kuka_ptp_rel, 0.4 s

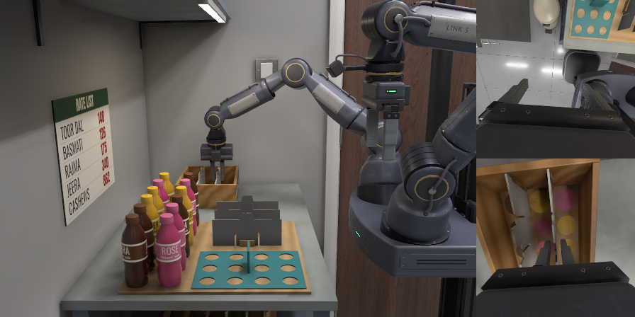R joints 4 49 -14 65 -19 62 86, 592 -362 75, 0 -14 -99, -100 -1 0, 19. L joints -8 -26 -15 104 -27 98 -10, 218 382 335, 0 0 -100, 0 -100 0, 110. Torso joints 536. Base. Camera 438 1218 510, 5 -97 -23, -100 -5 -2

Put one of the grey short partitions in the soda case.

R: PTP_REL {A1 -3.08, A2 -3.94, A3 -0.12, A4 -1.89, A5 0.21, A6 6.62, A7 -0.36}
R: GRIP(26.3)
